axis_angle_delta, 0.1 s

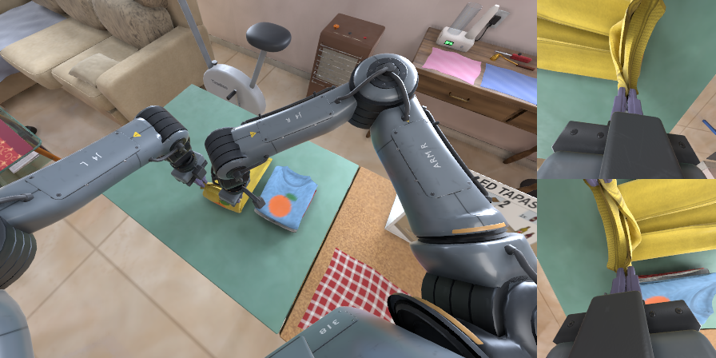R 446 -28 914, 9 7 -99, 58 -81 -1, 6. L 556 60 913, -4 -1 -100, -59 81 1, 6. Camera 214 -28 1489, 38 -20 -90, -46 -89 0

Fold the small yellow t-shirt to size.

right position: 0.0 0.1 0.0; gripper: 0.7
left position: 0.0 0.1 0.0; gripper: 0.7
